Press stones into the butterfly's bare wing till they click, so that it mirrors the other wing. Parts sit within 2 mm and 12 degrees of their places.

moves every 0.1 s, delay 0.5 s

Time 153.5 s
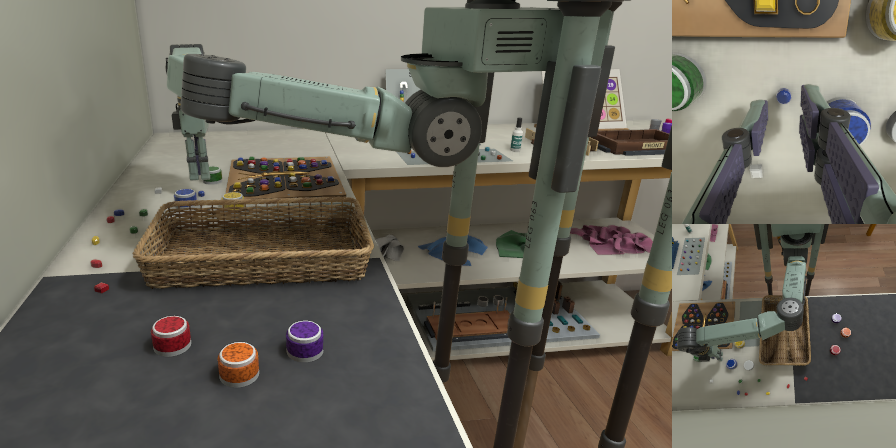C523 R421595542501600500513500401027e453534458

R500524500500485500500
R500525500500488500500
R500517500
R501508500
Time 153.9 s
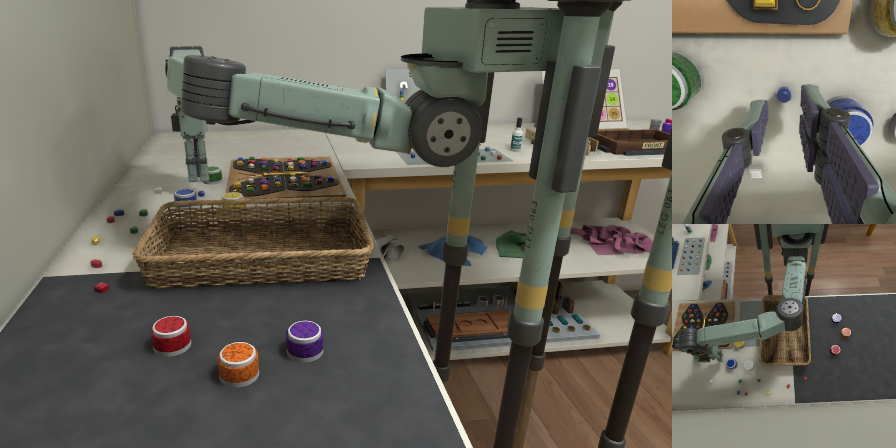C523 R421595542500600500513500401027e453534458

R501504500
R500501500
hold
R500500500500500500473
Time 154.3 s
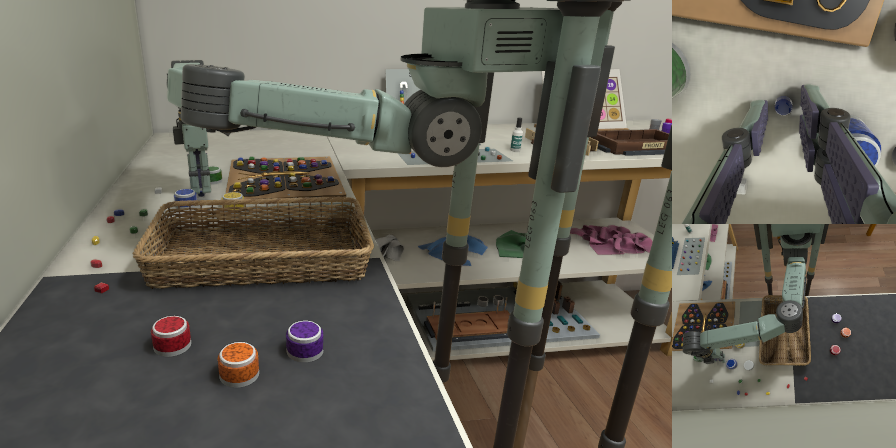C523 R421603542500600500527500404027e452537458

R500500500
hold
hold
hold
hold
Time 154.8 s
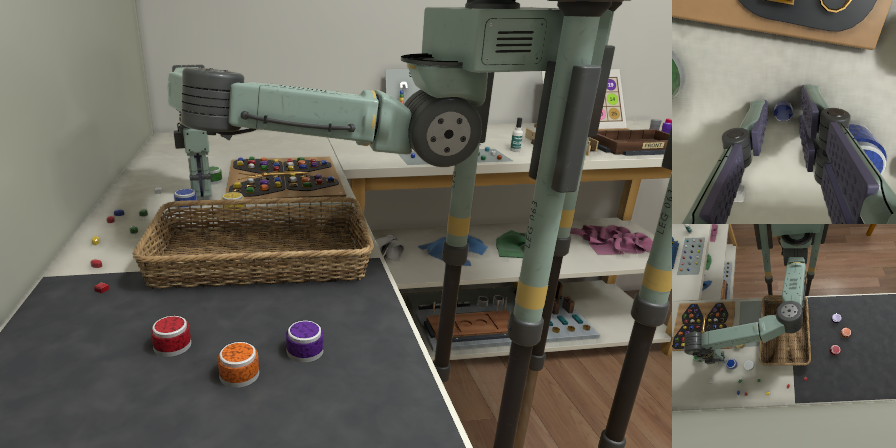C523 R421604542500600500527500404027e452538457

hold
hold
R500484500
R501469500
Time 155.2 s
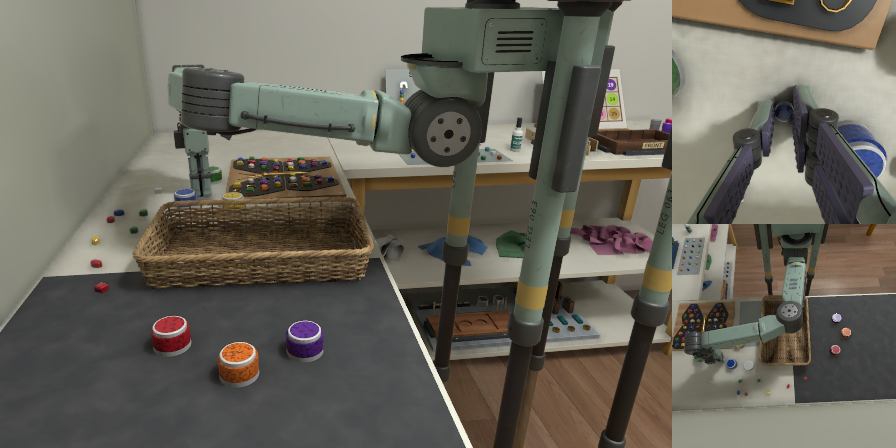C523 R421604542500600500527500404014e452538457

R505465500500502500500
R511475499500503500500
R525486498500505500500
R539493497499506500500
